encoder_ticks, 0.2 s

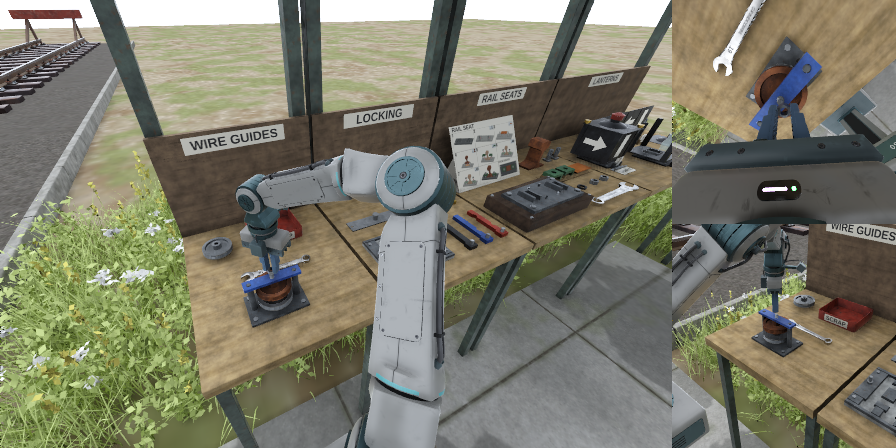R joints 46 45 68 101 -46 67 -95, 564 -1 953, 1 -1 -100, -74 -67 0, 18. Torso joints 478. Base. Camera 0 109 1504, 70 -38 -60, -48 -88 0
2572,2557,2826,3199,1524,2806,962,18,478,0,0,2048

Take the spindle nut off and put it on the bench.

2628,2519,2836,3262,1542,2772,997,0,478,0,0,2048
